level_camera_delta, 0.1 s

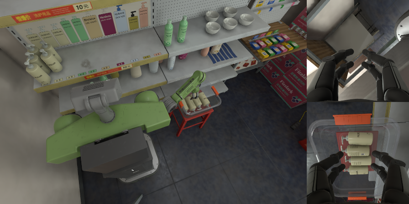R 333 1096 665, -1 100 0, -33 0 94, 69, tips 19 -42 146, 18 43 146, -18 42 146, -18 -42 146. L -391 1411 74, 20 19 -96, 65 71 27, 20, tips 18 18 146, 18 -18 147, -18 -18 147, -18 18 147. Base. Camera 1863, 0 88 47, 100 0 0

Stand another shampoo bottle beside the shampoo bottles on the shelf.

R499499500500500500501t500500500i500501500m500500500r500499500 L499500500500500500499t500500500i500501500m500500500r500500500 B500496500
